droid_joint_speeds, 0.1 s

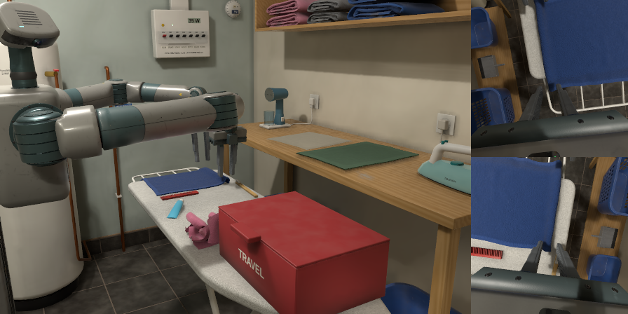R joints 94 6 -97 70 -80 78 -26, 680 75 922, 0 14 -99, 100 -1 0, 36. L joints 94 45 -96 85 -81 83 -51, 679 297 923, -1 -14 -99, -100 0 0, 36. Torso joints 660. Base. Camera 38 -1261 1369, 44 86 -25, 89 -46 -2

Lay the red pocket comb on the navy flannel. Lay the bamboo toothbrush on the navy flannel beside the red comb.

[0.00, 0.04, 0.00, 0.06, -0.01, -0.01, 0.02, 0.72, 0.00, 0.00, 0.00, 0.00, 0.00, 0.00, 0.00, 0.72, 0.000, 0.000, 0.000, 0.00]
